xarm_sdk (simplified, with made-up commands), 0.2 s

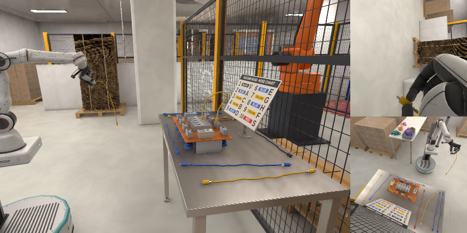R 582 287 1151, 57 34 -75, -51 86 0, 0, tips 25 52 155, 26 80 156, 9 65 89, -14 61 79, -31 60 72. Base. Camera 686 -1471 1368, 29 91 -28, 95 -31 -1
arm.set_servo_cartesian([582.3, 286.9, 1151.2, -179.9, 41.4, -149.2])
arm.set_gripper_position(0)
arm.move_thumb(24.9, 52.3, 155.0)
arm.move_index(25.8, 80.3, 156.3)
arm.move_middle(9.1, 64.6, 88.8)
arm.move_ring(-14.3, 60.9, 78.9)
arm.move_little(-31.4, 59.5, 71.6)
base.move(0.0, 0.0, 0.0)

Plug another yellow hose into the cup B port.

arm.set_servo_cartesian([582.2, 286.9, 1173.3, -179.9, 41.4, -149.2])
arm.set_gripper_position(1)
arm.move_thumb(27.9, 64.3, 148.2)
arm.move_index(26.8, 72.2, 152.4)
arm.move_middle(9.2, 64.6, 89.0)
arm.move_ring(-14.5, 60.9, 78.5)
arm.move_little(-31.5, 60.2, 71.1)
base.move(-0.2, 0.1, 0.0)
